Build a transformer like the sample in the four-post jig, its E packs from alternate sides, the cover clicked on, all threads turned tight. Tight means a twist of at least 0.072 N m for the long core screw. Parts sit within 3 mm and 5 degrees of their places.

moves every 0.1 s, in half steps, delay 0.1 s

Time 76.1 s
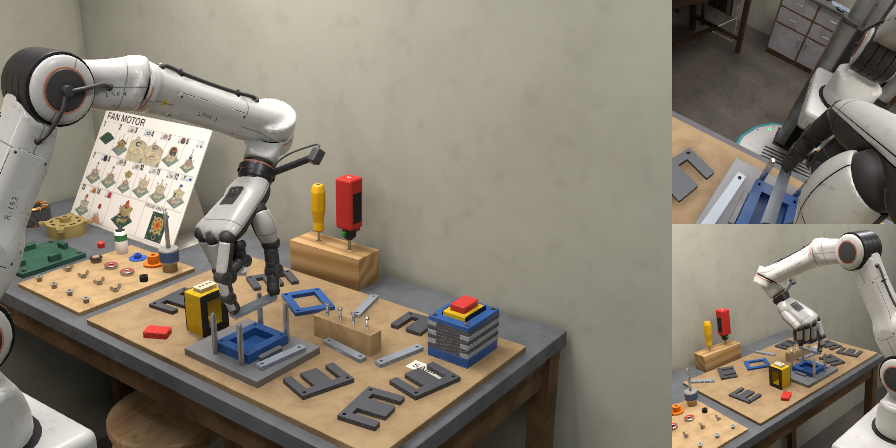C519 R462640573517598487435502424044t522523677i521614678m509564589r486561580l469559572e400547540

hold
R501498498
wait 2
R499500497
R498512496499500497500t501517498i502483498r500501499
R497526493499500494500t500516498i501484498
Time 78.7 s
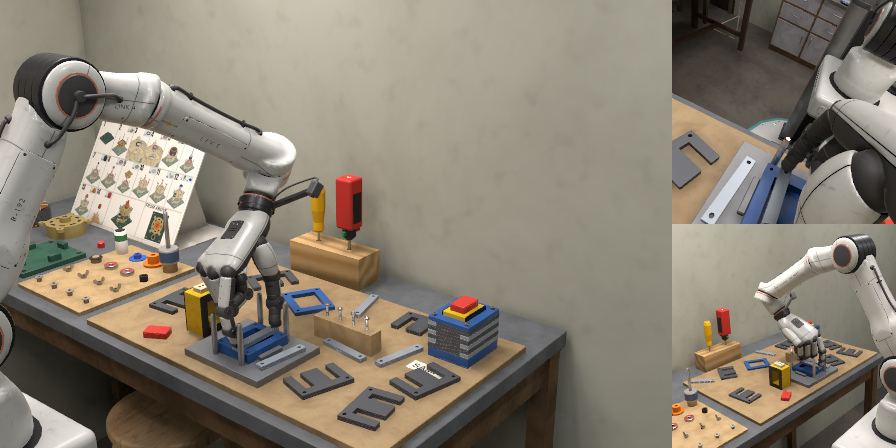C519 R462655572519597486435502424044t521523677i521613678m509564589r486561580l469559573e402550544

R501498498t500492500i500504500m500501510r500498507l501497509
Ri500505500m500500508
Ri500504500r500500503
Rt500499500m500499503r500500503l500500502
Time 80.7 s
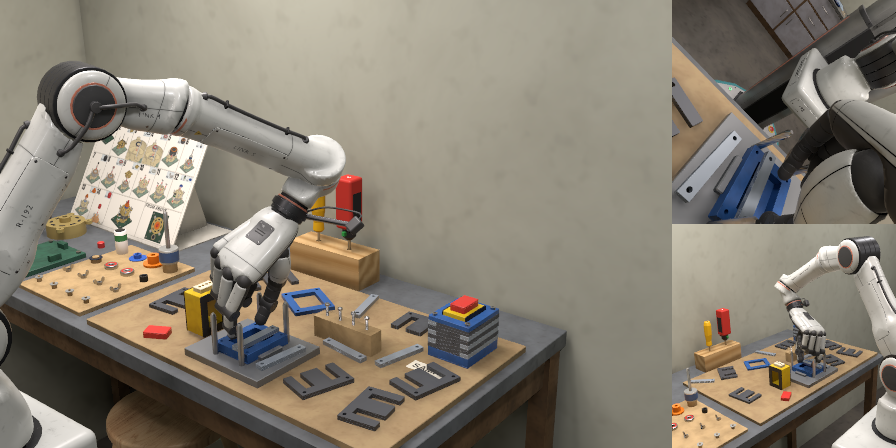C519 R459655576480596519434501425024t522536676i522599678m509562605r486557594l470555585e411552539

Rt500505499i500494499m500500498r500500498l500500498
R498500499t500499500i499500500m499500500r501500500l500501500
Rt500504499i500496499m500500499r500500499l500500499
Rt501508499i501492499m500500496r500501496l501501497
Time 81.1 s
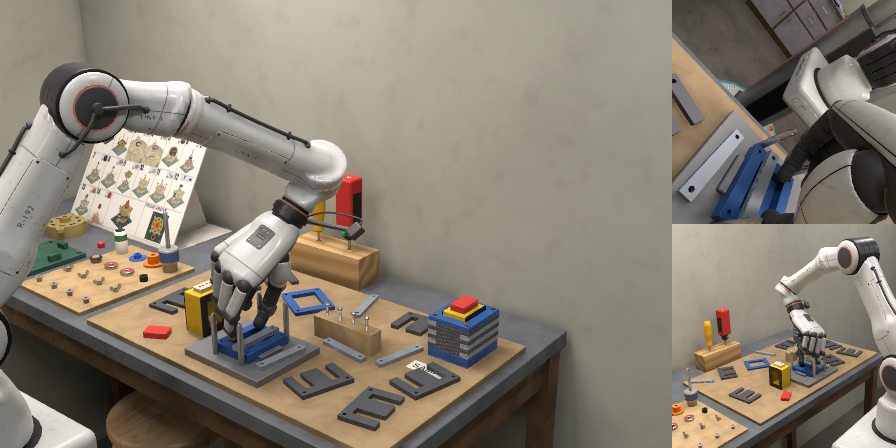C519 R459656576479596519434500425020t521538676i522596678m509562604r486557593l470556584e412553539

R499498497495500492500t501511498i501489498r500500496
R501494496490500486500t499495501i499504501m500500503r500500502l500500502
R502492497487500484500t499491502m500500503r500500503l500500503
R504496498488500485500m500500503r500500503l500500502
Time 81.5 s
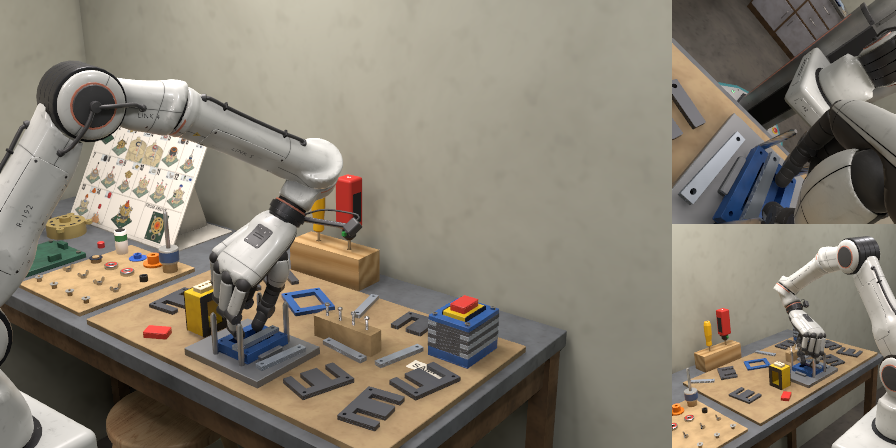C519 R460656575485598514434501425015t522541676i522593677m509561603r486557592l470556583e410552539

Rm500500501l500499501
hold
hold
R501498498493500493500
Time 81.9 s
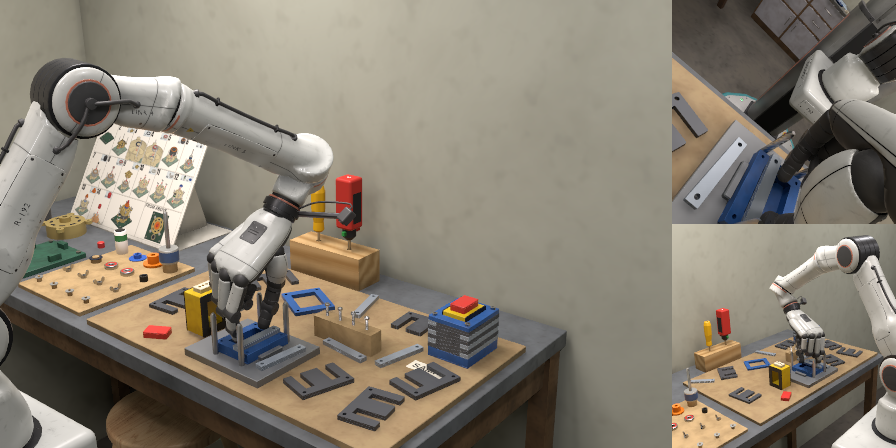C519 R460655575490599510434501425022t521536677i522597678m509561605r486557593l469555585e409551540

R502498497485500483500
R502498497481500478500
R503498495481500478500
R503498495479500477500
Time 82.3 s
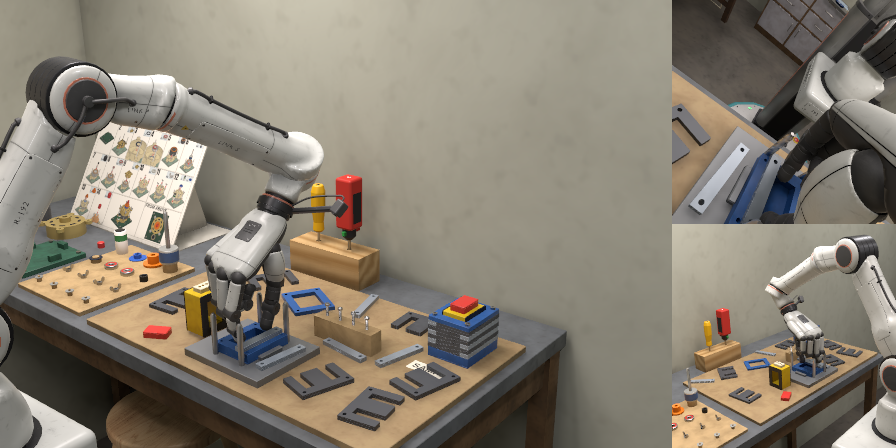C519 R461656574500600501434501425023t521536677i521597678m509561605r486557593l469555585e407551541

R503498495478500476500
R502498497487500484500
hold
hold
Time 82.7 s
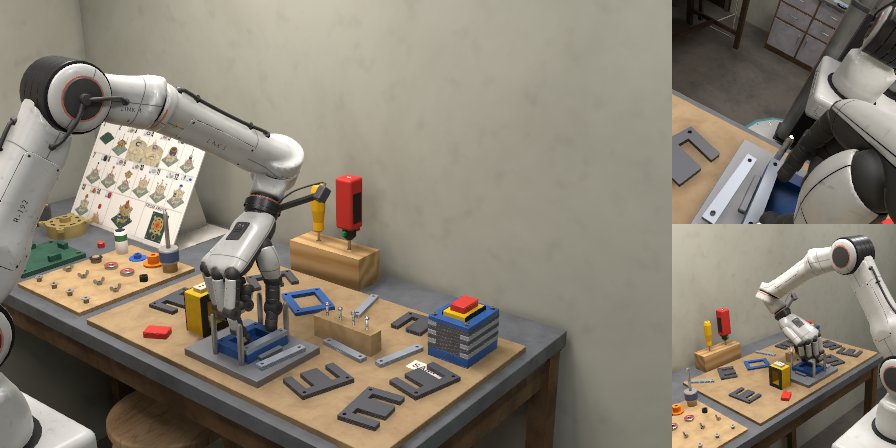C519 R463655572516598487434501425023t521536677i521597678m509561605r486557593l469555585e404551544

R498500499500500500500
hold
R498498499
R497492498504500505500
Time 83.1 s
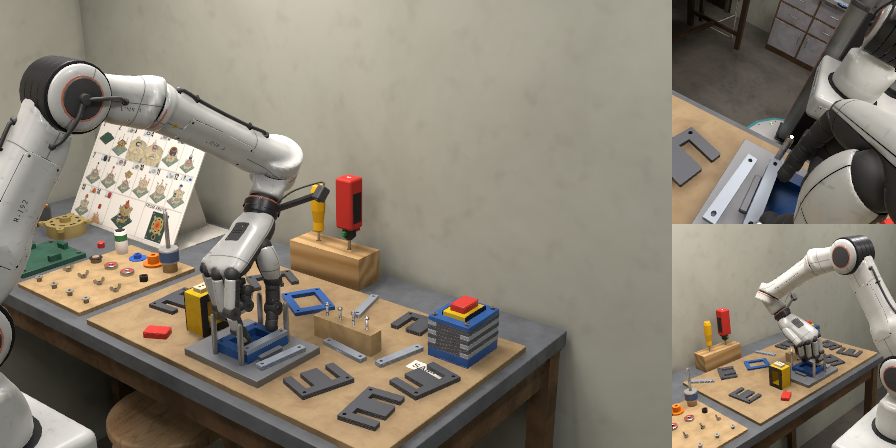C519 R463656572516598487434501425023t521536677i521597678m509561605r486557593l469555585e404551544

R496486499509500508500
R496472499509500508500
R496458499506500509500
R496444499505500508500
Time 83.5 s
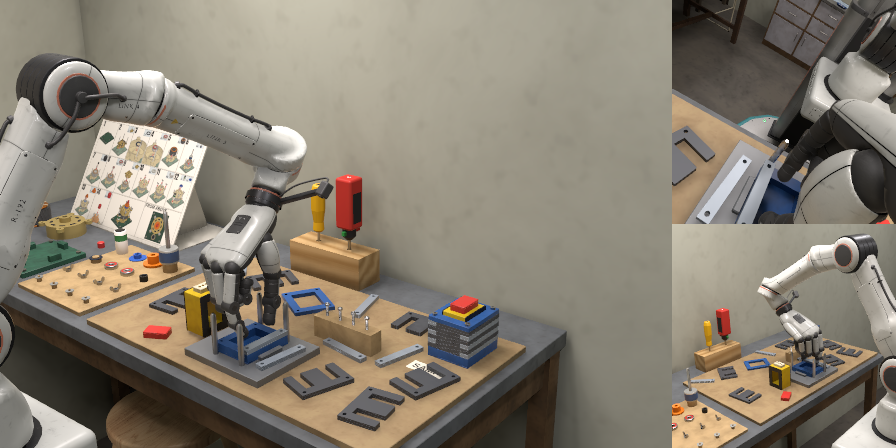C519 R462650573510599492434501425023t521536677i521597678m509561605r486557593l469555585e403549542

R497440501506500506500
R495456504
R487478513501500503500t500498500i500502500
R467484536499500504500t500492500i500508500
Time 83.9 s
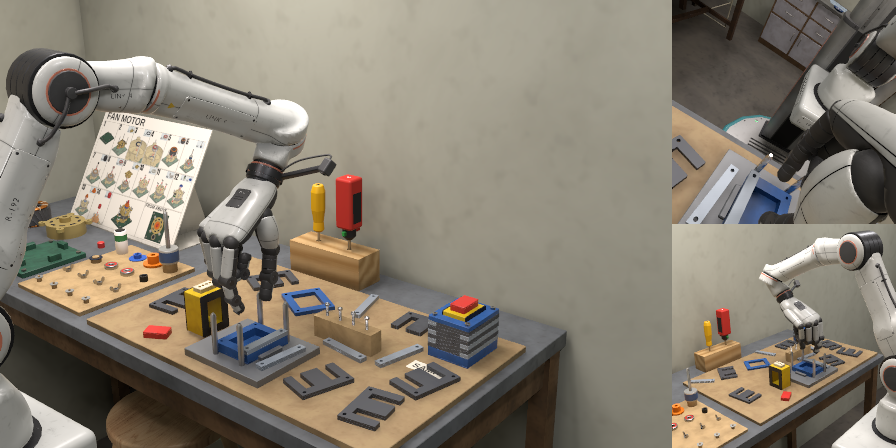C519 R460641575507600495434501425023t521535677i522598678m509561605r486557593l469555585e402548540

R448484557501500506500t500487500i500513500
R432492575504500505500t500484500i500516500
R425502585506500506500t500487500i500512500
R430514578505502508500
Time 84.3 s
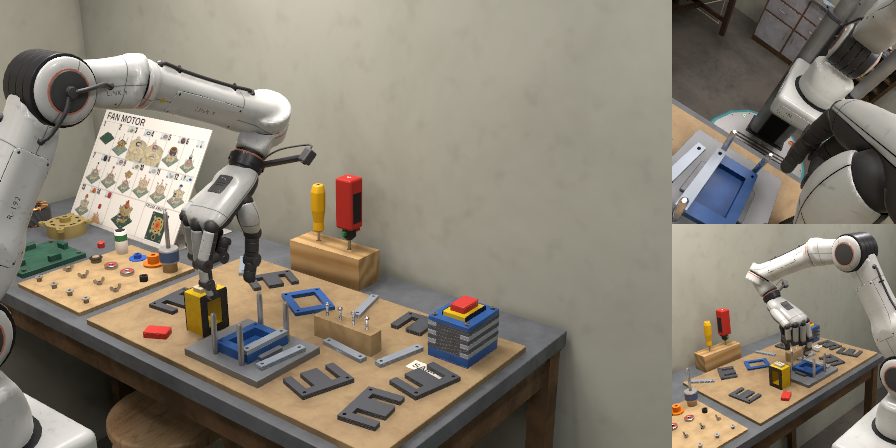C519 R449639588503600497434500425046t521520677i522613678m509561605r486557593l469555585e399548543

R440522566505500508500
R460522543504500505500
R479516522
R494508506
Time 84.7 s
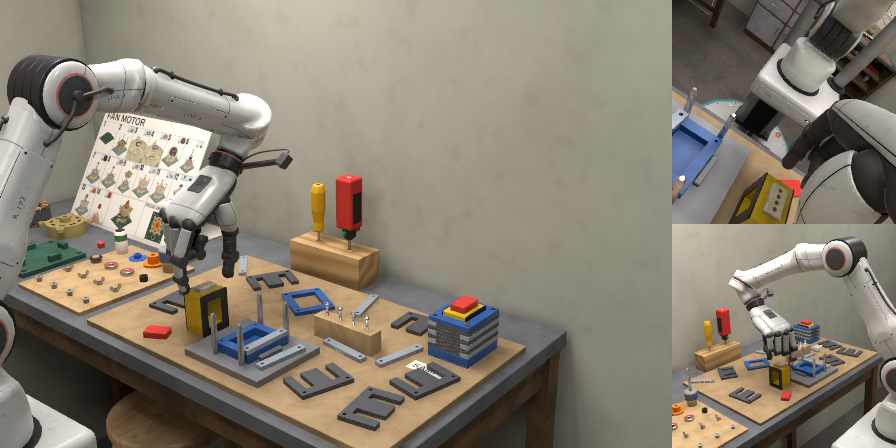C519 R437644601500600498434498425053t521515677i522617678m509561605r486557593l469555585e398551550

hold
hold
hold
R497516498502500501500
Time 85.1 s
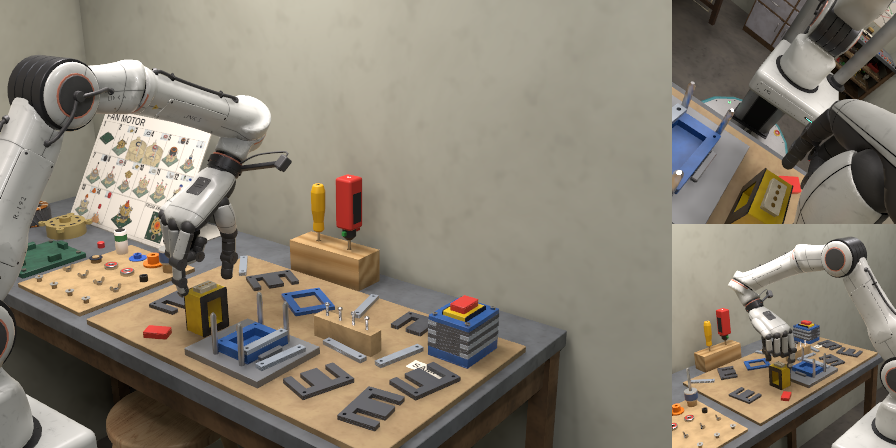C519 R437644601499600499434499425053t521515677i522617678m509561605r486557593l469555585e398551550

R495532497502498501500
R496530495
R499516497
R499506497
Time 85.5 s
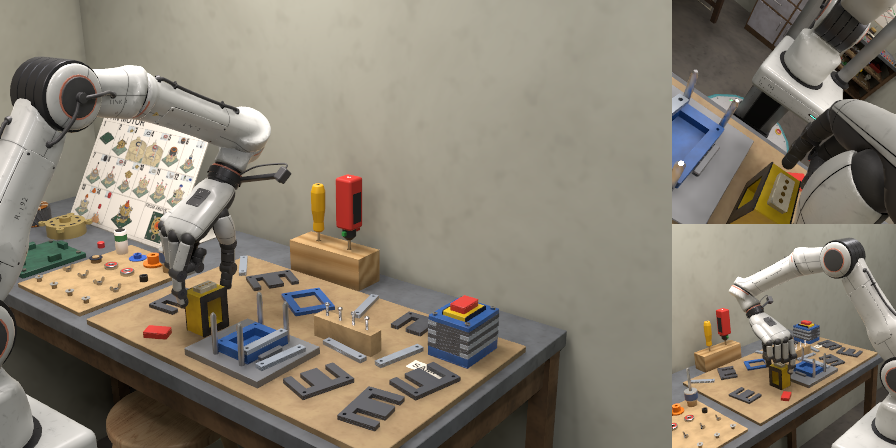C519 R437650601499600499435499424053t521515677i522617678m509561605r486557593l469555585e399552551

hold
hold
Rt500506500i500497500
Rt500508500i500495500
hold
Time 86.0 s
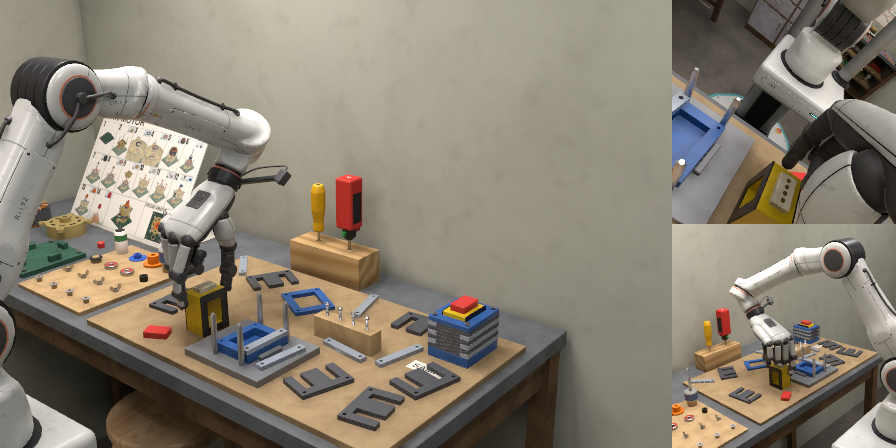C519 R437650601499600499435499424051t521517677i522617678m509561605r486557593l469555585e399552551

Rt500504500i500495500
Rt500503500i500495500
Rt500503500i500495500
Rt500504500i500495500
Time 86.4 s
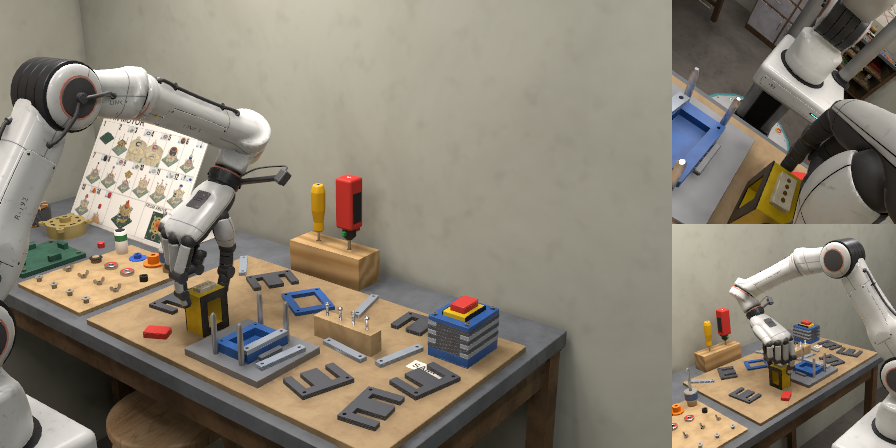C519 R437650601499600499435499424040t521524677i522610678m509561605r486557593l469555585e399552551

Rt500505500i500495500
Rt500500499i500499500
Rt500504499i500496499l501500499
Rt501508499i501493499m500500496r500501497l501501497
Rt501511499i501490499m500499495r500500496l501501496
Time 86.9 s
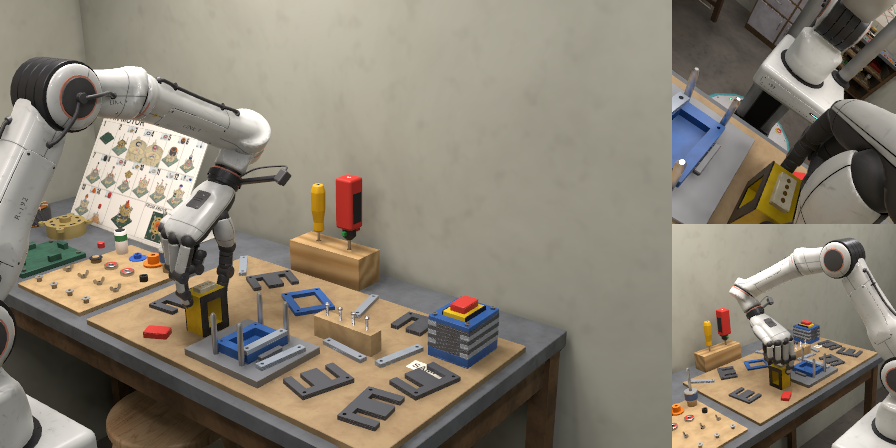C519 R437650601499600499435499424036t521526676i522605678m509561604r486557593l470555583e399552551

Rm500500495r500500496l501501496
Rt501511499i501490499m500500495r500500496l501501496
Ri501490498m500500495r500500496l501501497
Rm500500496r499501496l500501497
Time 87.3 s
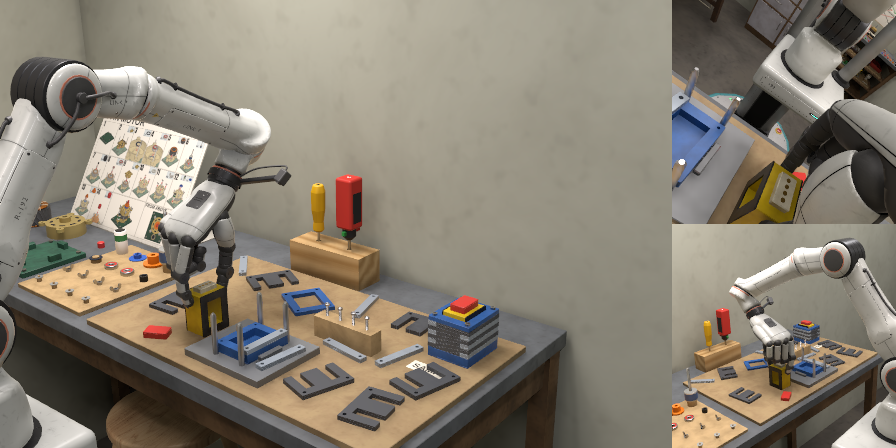C519 R437650601499600499435499424035t521527677i522605678m509561598r486557587l470557579e399552551

Rm500500496r499501496l500501497
Rt501513498i501488498m500500496r500501496l500501497
R499492497t501519497i501482497m500501497r500501497l500501497
R499488497t502520496i502481496m500501497r500501497l500501497
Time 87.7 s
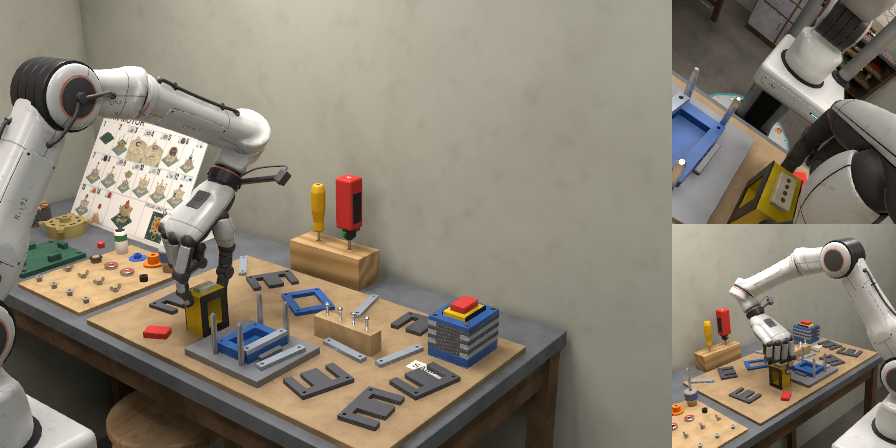C519 R437650601499600499435499424035t521527677i521605678m509562592r486558582l470558574e399552551

R503480495t501521496m500502498r499502498
R510470488i502480496m500502498
R524446470
R537418455r500502499
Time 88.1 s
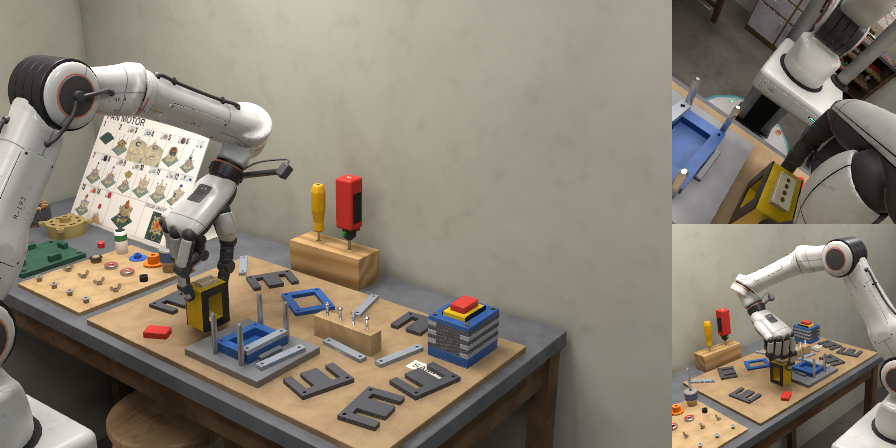C519 R438646599499600500435499424036t521527677i521605678m509564589r486560580l469559572e398551550

R546400444
R551406440
R554438440
R552480438497502501500
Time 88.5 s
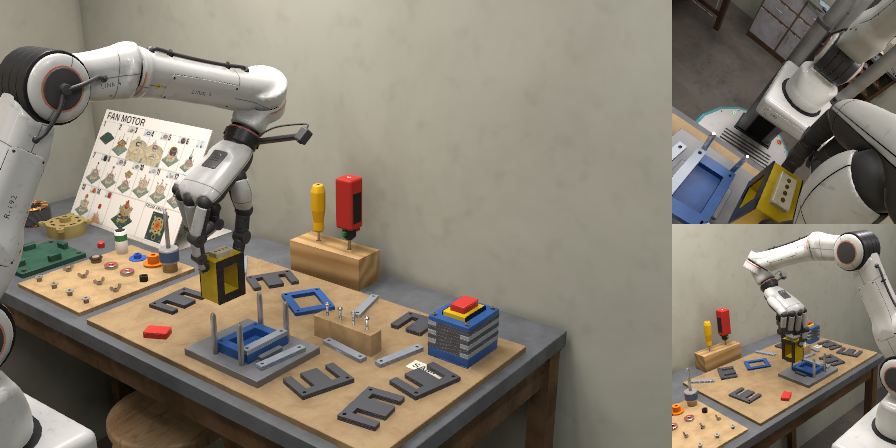C519 R449627587499600501435500424036t521527677i521605678m509564589r486561580l469559572e398547542

R548526441
R541556448
R527552465
R513530480
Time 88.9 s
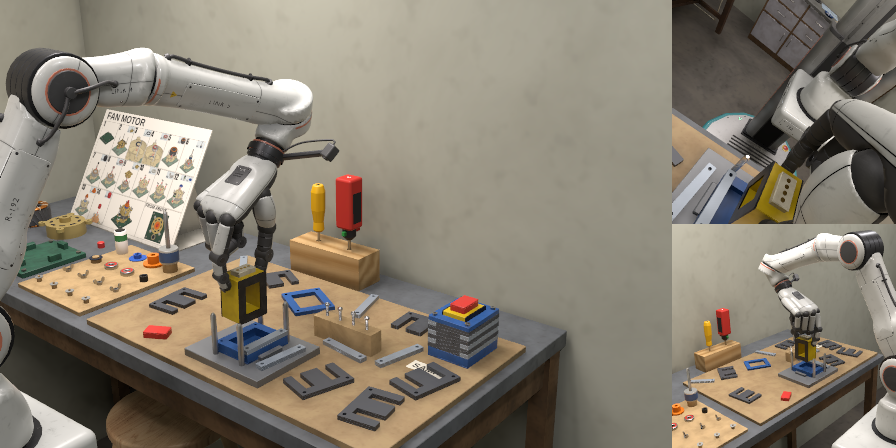C519 R459634576498600500434498425036t521527677i521605678m509564589r486561580l469559572e402547539

R503508492
hold
hold
hold
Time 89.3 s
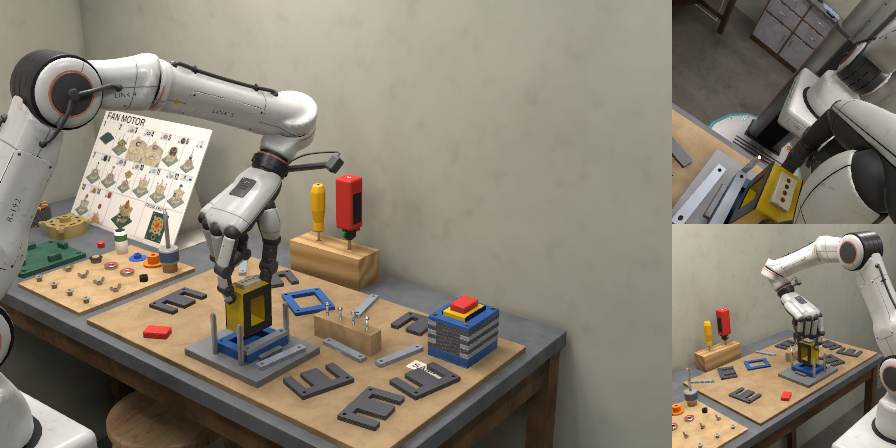C519 R460637575498600500434499425036t521527677i521605678m509564589r486561580l469559572e403548539

R501506491512498500500
R502516482522496500500
R501518484517496499500
R500512493507498500500
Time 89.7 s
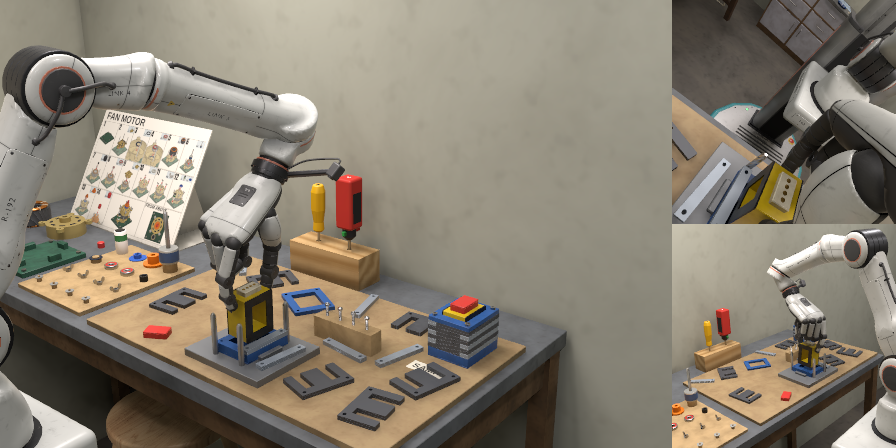C519 R460640573498600509435506424036t521527677i521605678m509564589r486561580l469559572e402546536

R499506497
R500500493
R498500496496500499500
R498502503492500497500
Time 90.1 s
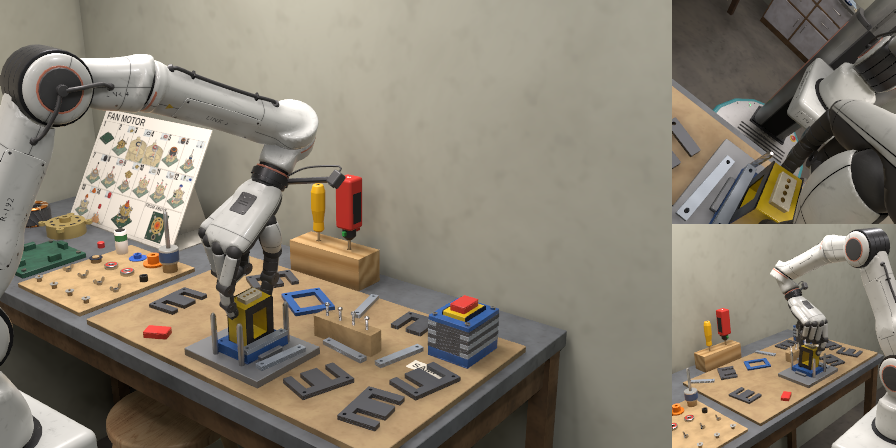C519 R460642572498600509436506424036t521527677i521605678m509564589r486561580l469559572e401546535

R496508514485500497500
R495508516482500495500
R495510511488500497500
R498506503
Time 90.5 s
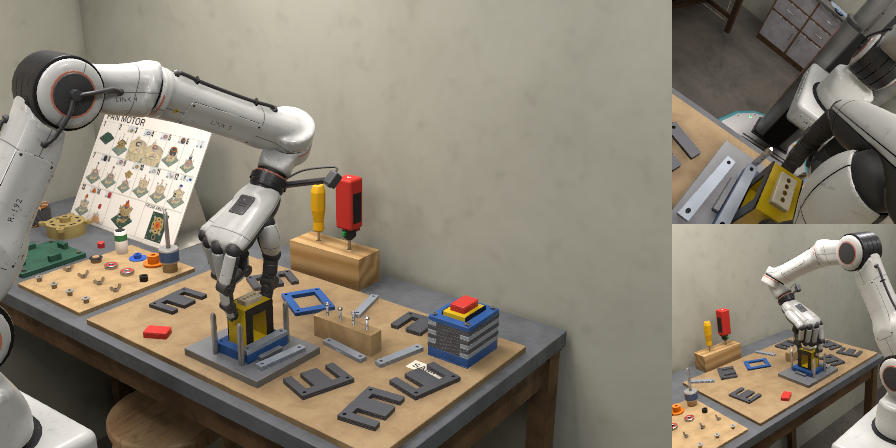C519 R460645575501600498436499423036t521527677i521605678m509564589r486561580l469559572e404549540

R499500497
hold
hold
Rt500520496i503480496
R498500499t500515498i502485498
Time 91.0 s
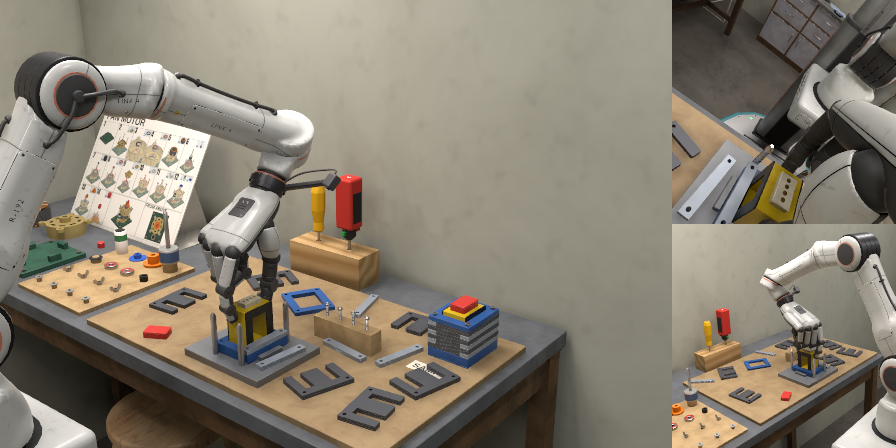C519 R460646575501600498436499423036t521527677i521605678m509564589r486561580l469559572e404549540

Rt500505499i501495499
Rt500499500i499500500
Rt500499500i499501500
Rt500498500i500502500
Rt500498500i500502500
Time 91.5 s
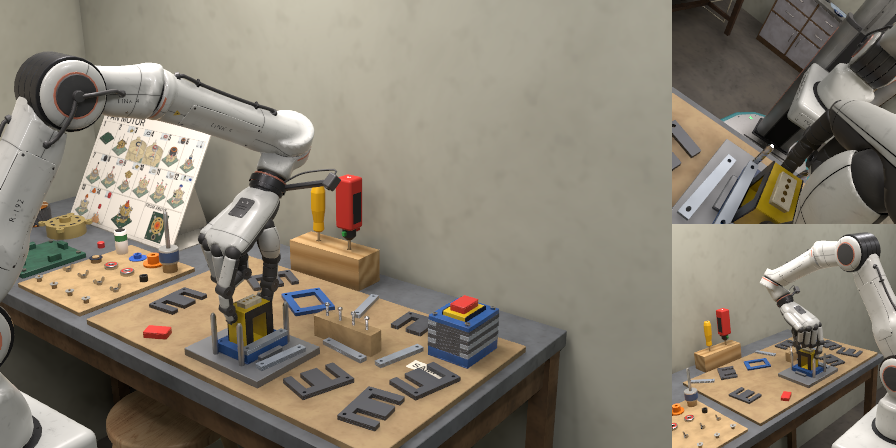C519 R460646575501600499436499423040t521525677i521607678m509564589r486561580l469559572e404549541

Rt500495500i500505500m500499503r500499502l500499502
Rt500493500i500507500m500499508r500500505
Rm500497510r500499506l501497507
Ri501503500m500499510r500499504l501498504
Rt501500500m500500507r500496506l501497505
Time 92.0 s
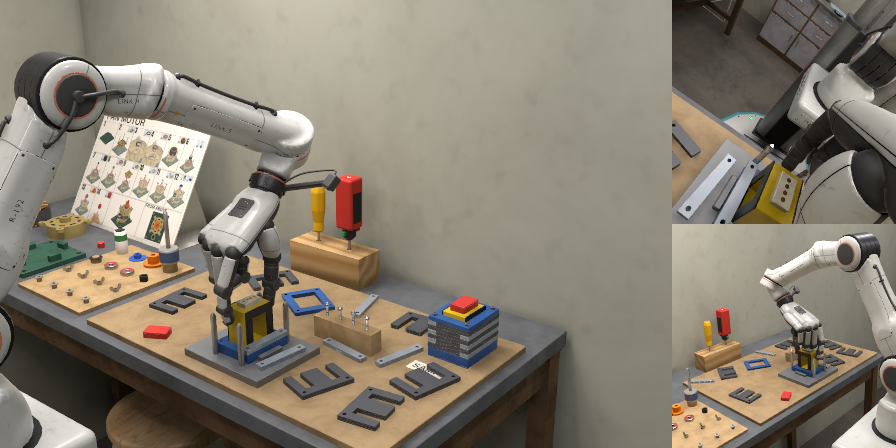C519 R460646575501600499436499423049t521518677i521614678m509561598r486560585l469557577e404549541

Rm500501505r500498507l501498504
R499496497r500499506
R499486497r500500503l501500502
R500476500r500500502l500501502
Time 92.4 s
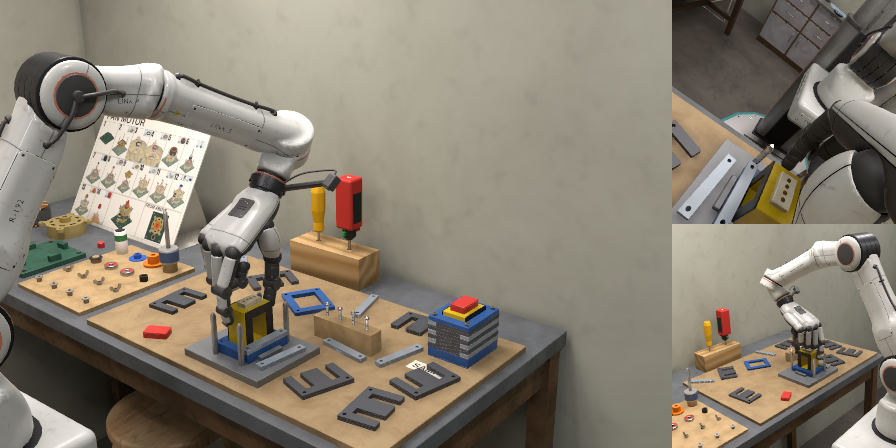C519 R460646575501600498436499423049t522518677i521615678m509562605r486557593l470554582e404549540

R500476500
R499478497t500503500i500497500l500501502
R504474491498500499500t500509500i500492500
R516468482496500495500t500512500i500488500
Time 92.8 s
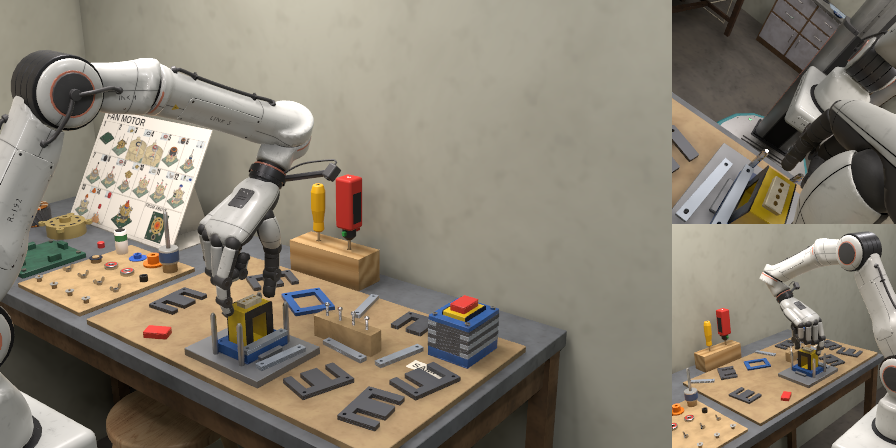C519 R460641575501600499436499423046t522520677i521613678m509562605r486557594l470555584e403548539

R537478462492498490500t500511500i500488500
R557490442488494482500t500510500i500488500
R572496425485492479500t500510500i500488500
R580500418485492476500t500510500i501488500
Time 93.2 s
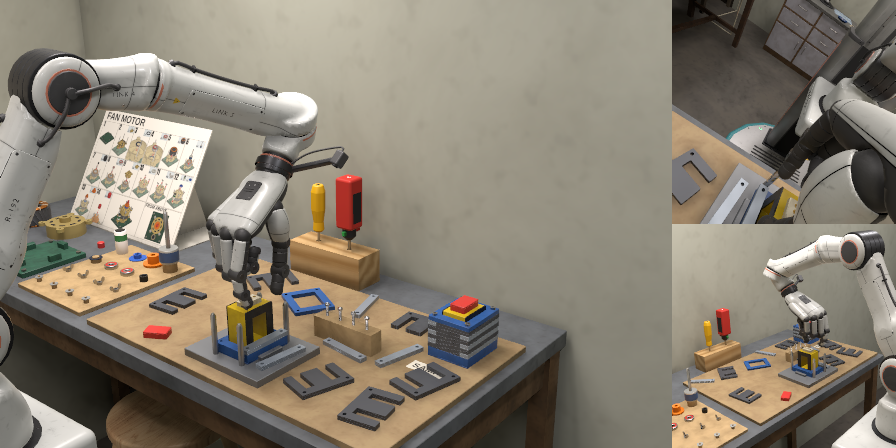C519 R468637567508599494437500422027t522533677i522599678m509562605r486557594l470555585e403547538

R583508416483492475500t500511500i500494500m499500501
R586518413483490472500t500504500i500495500
R585542414483490472500t500504500i500497500
R581564416484490473500t500504499i501494499m500500499r500500499
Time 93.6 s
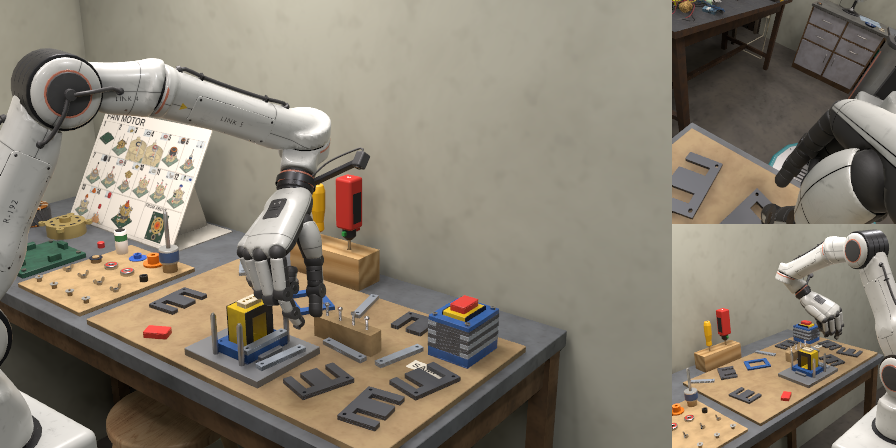C519 R490640547529594483443502418009t522544677i522588678m509562606r486557594l470555585e406548534

R575578422488492475500t501516495i502484495m500500496r500500496l501501497
R560574437491492477500t499501500i499500500m500499500r500499500l501500500
R537552457494494484500m500500502r500500501l500500501
R519528479497496491500
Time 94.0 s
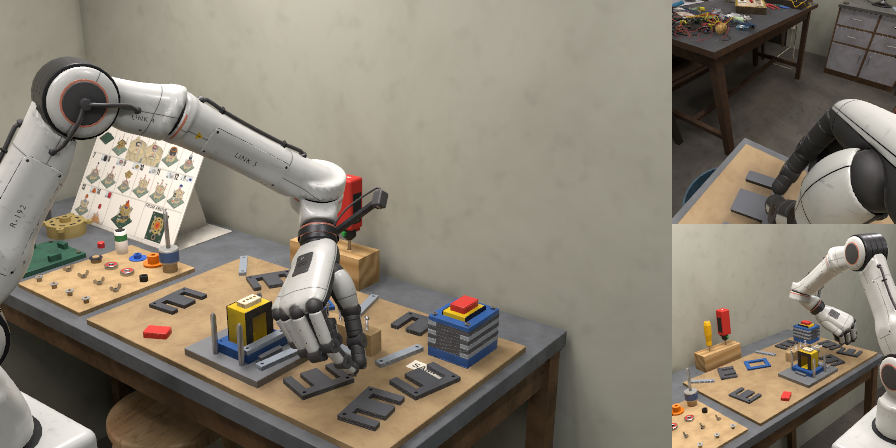C519 R505653532543587477448503415000t522554674i523577676m509562603r486557592l470556583e411550534

R505510492
hold
hold
Ri500501500
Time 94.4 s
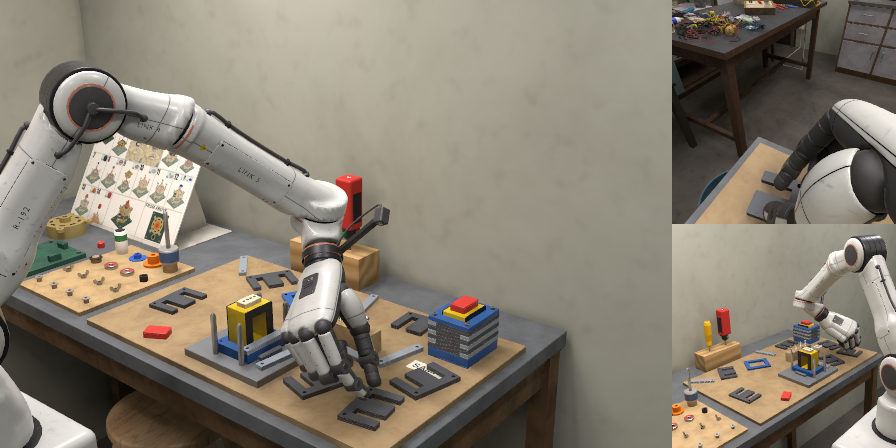C519 R507657529547585476449504414005t521547677i522585678m509562606r486557594l470556585e413551534

R498502499
R500518500
R502532501
R500530500498502499500
R498518499
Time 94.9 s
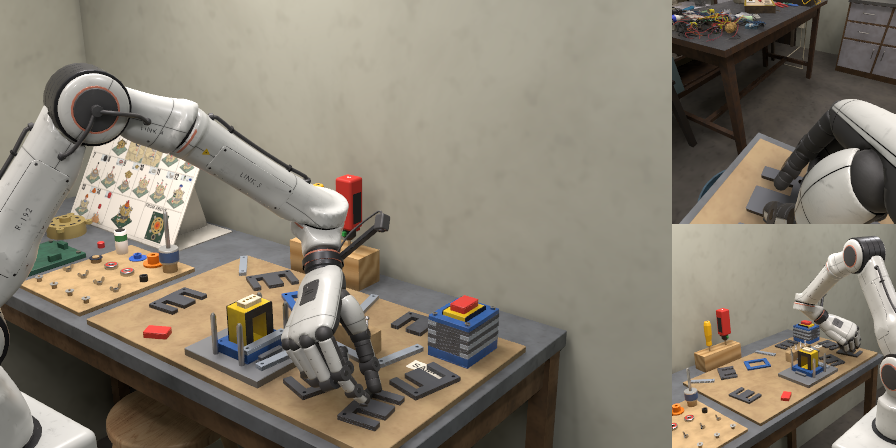C519 R508661529547585476449504414005t521547677i522585678m509562606r486557594l470556585e415553535

R498506499
hold
Rt500503500i500499500
Rt500505500i500496500
Rt500505500
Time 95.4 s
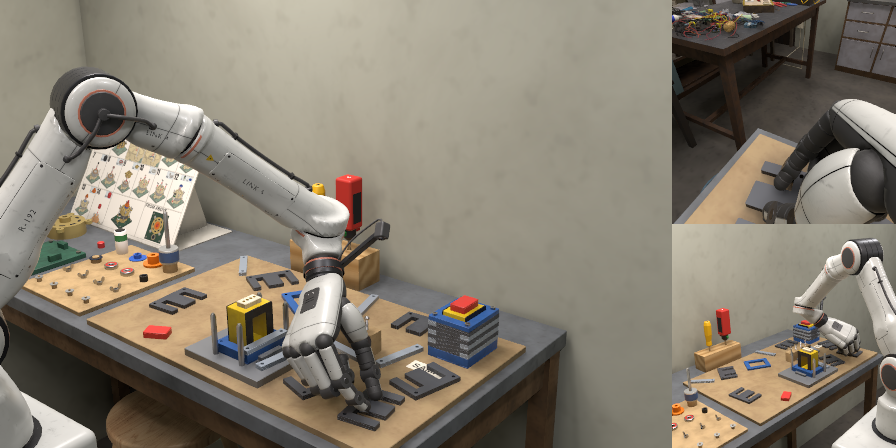C519 R508663529547584475449504414005t521548677i522585678m509562606r486557594l470556585e416554535

R498502499t500506500i500495500
Rt499505500i500495500
Rt499501500i500495500
Rt499503499i500498499
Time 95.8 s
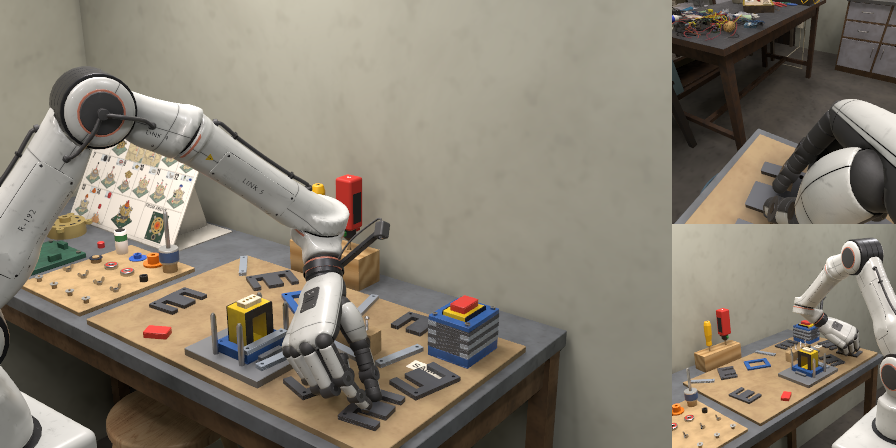C519 R508663529548584475449504414000t522552677i523581679m509562606r486557594l470556585e416554535

Rt500510497i501492497m500500498r500500498l501500498
Rt501518494i503485494m500499495r500500496l501500496
Rt502523492i504479492r500500496
Rt501523492m500500495r500500496l501501496
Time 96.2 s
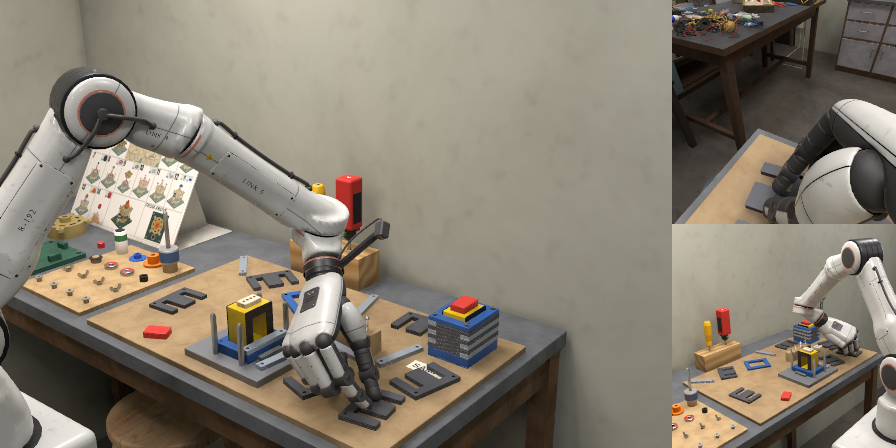C519 R508663530548584475449504414000t522552677i523580678m509562602r486557591l470556582e416554535

Rm500500495r500500496l501501496
Rm500500496r500500496
Rm500500496r499501496l500501497
Rm500500496r499501496l500501497
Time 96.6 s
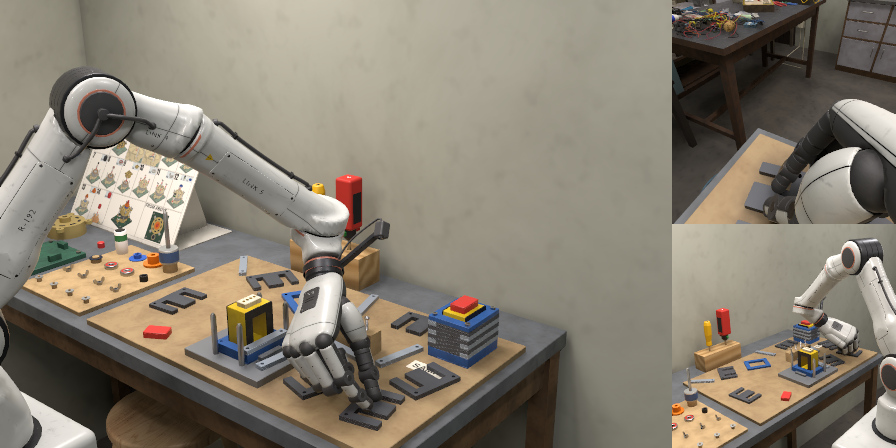C519 R508663530548584475449504414000t522553677i524580679m509562597r486557586l470557577e416554535

R498502499m500500496r500501496l500501497
R498498499m500500496r500501497l500501497
R498492499
R492486505m500501497r499502498l500501498
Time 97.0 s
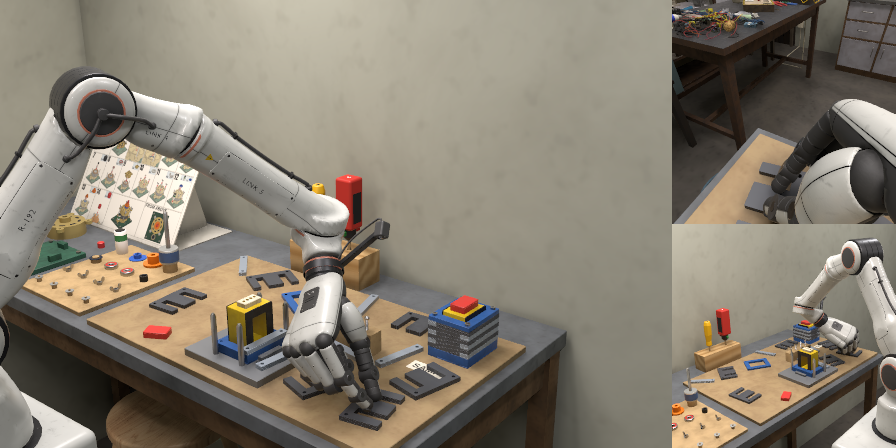C519 R508663530547585475449504414000t522553677i524580679m509562592r486558582l469558574e416554535

R482476512t502519493i502482493m500502498
R460452536500502500500t503521493i502480493r499502499
R436426558502506501500t504522492i502479492r500502499
R417408577502506501500i503479492
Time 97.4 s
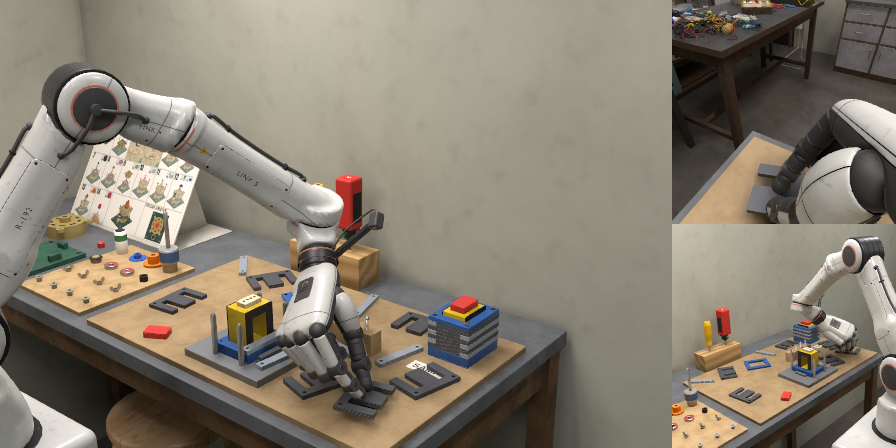C519 R502656535547585475448504415000t519553677i523580679m509564589r485560580l469559572e409550535

R408402583500508500500
R404404588500508500500
R407412588501508503500
R404430588501508503500
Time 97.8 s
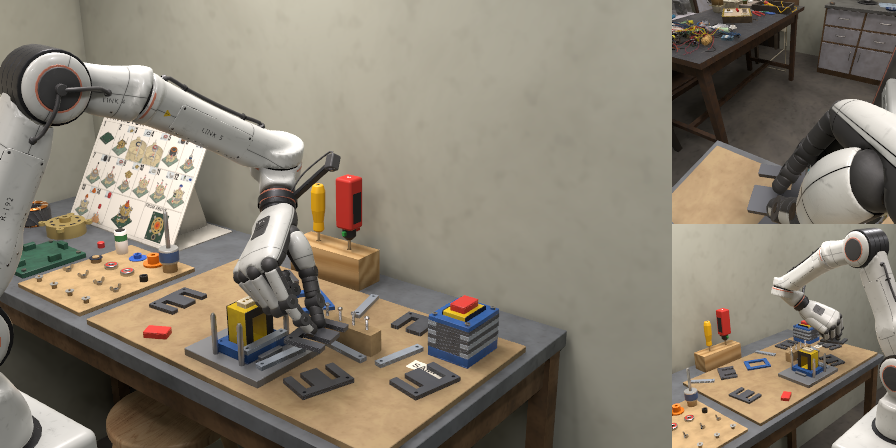C519 R485639550546585474444504417000t518553677i523581679m509564589r486561579l469559572e399545536

R406456586500508500500
R406480586500508500500
R404496588502508501500
R408516583501508503500
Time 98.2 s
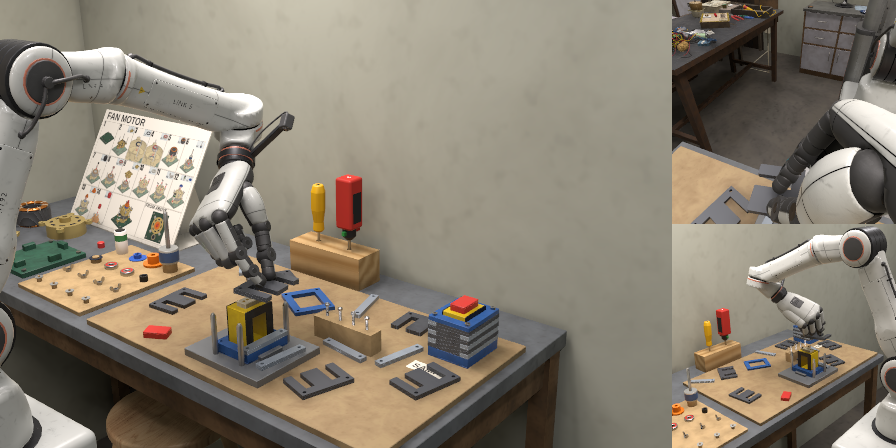C519 R464628569544585472440504420000t518553677i523581679m509564589r486561579l469559572e392544540

R414536577501508503500
R431562562
R453580543503502502500
R474586521503502502500
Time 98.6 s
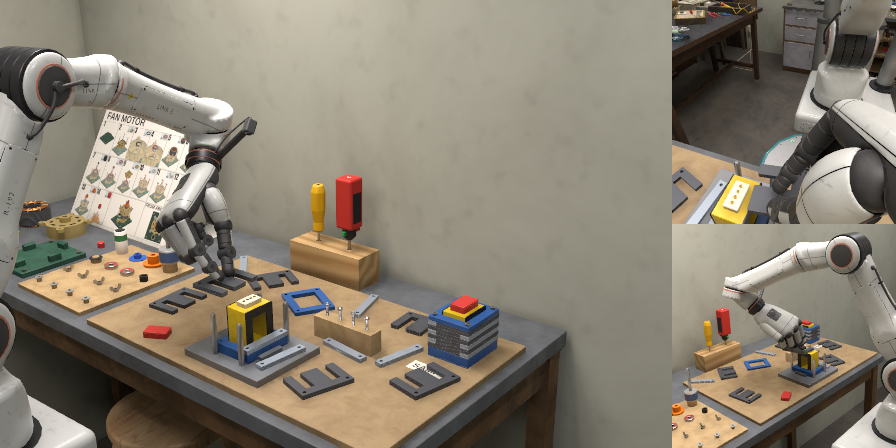C519 R446636586542585469436503423000t518553677i523581679m509564589r486561579l469559572e391548549

R490574505
R497550498
R499526497
hold
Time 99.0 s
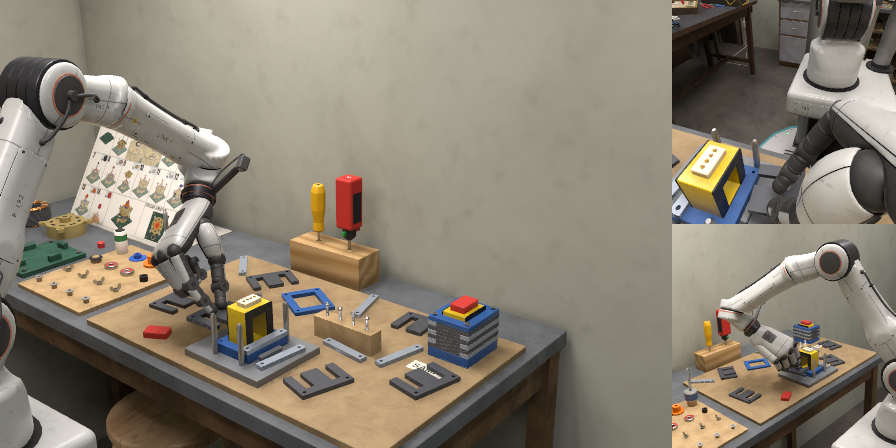C519 R443652589541586469435503424000t518553677i523581679m509564589r486561579l469559572e393552556

hold
R498498499
hold
R499498497501502498500
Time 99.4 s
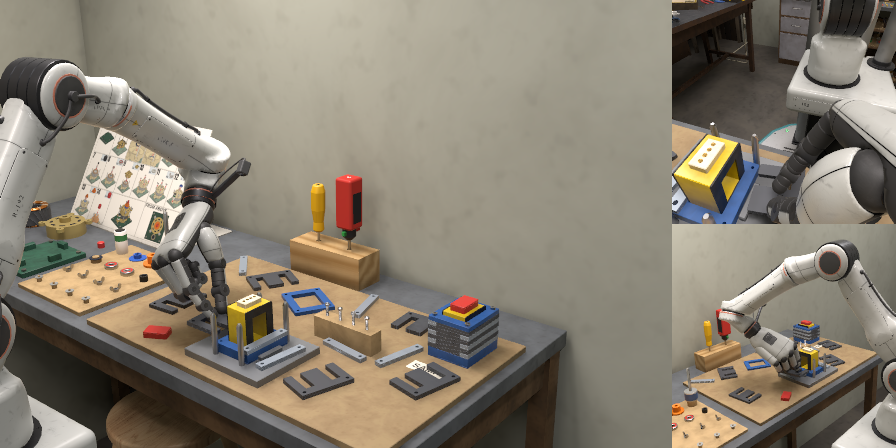C519 R443653589541586470435504424000t518553677i523581679m509564589r486561579l469559572e393552556

R507500493501514496500t505520494i504481493
R513502487498526492500t505519494i503482493
R516502487497520493500t505518494
R513500487
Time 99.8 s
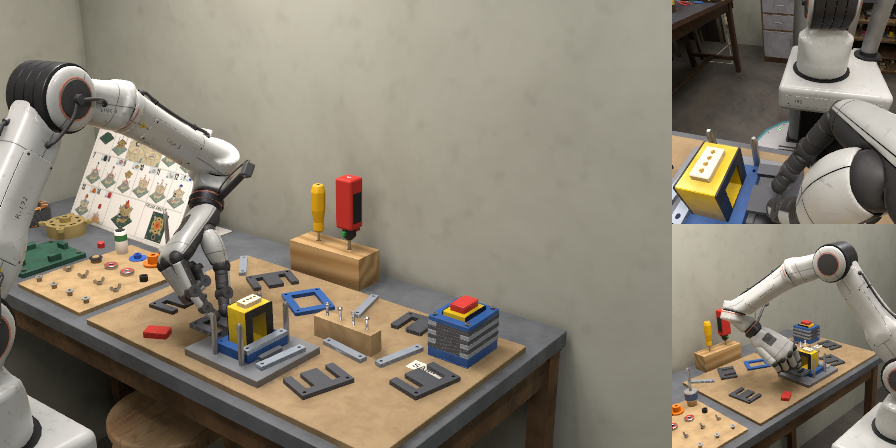C519 R445654587540584464427506432000t519553677i523581679m509564589r486561579l469559572e395554556

R511500486t504517494i503483494
R511502486
R514500485
R515498484
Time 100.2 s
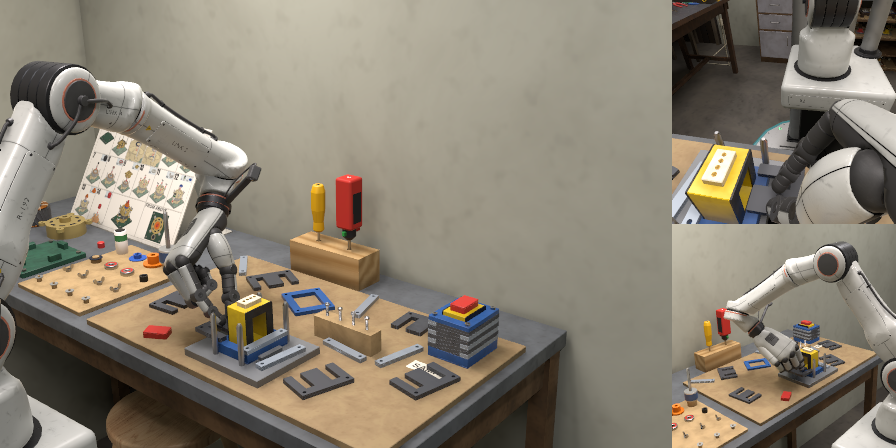C519 R448655584540584463426506433000t519553677i524580679m509564589r486561579l469559572e397554556

R516498482
R516498482
R513498487
R508496491
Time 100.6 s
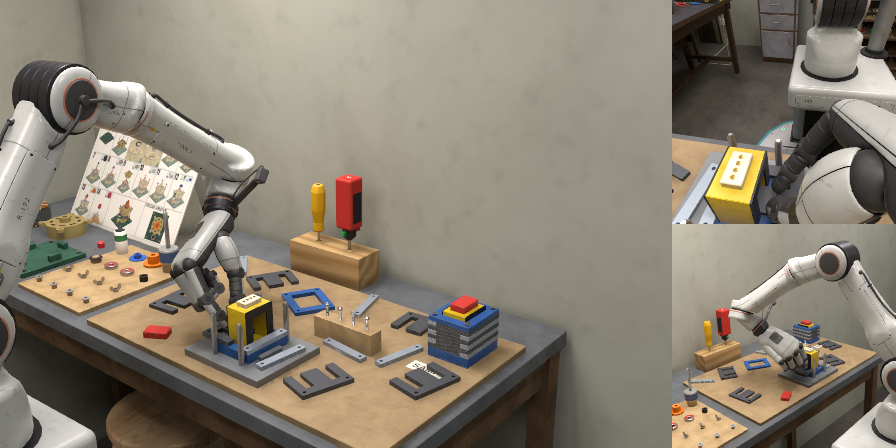C519 R452655581540584463426506433000t519553677i524580679m509564589r486561579l469559572e398554554

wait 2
R498498499
hold
R499500497t504516495i502484494
Rt503511497i501489496m500500503r500499502l501499502
